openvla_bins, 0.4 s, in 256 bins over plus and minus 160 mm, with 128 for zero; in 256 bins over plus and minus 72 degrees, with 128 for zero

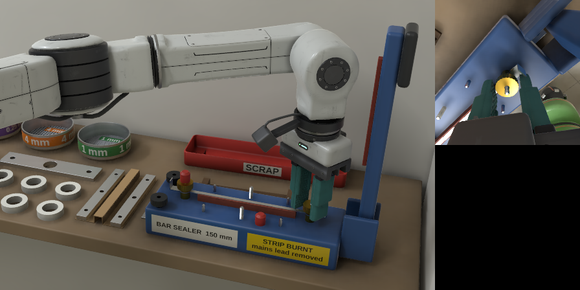R 137 89 974, -2 88 48, 61 39 -69, 30. Camera 618, 3 -88 -48

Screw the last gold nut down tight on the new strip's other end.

127 128 128 128 140 135 37
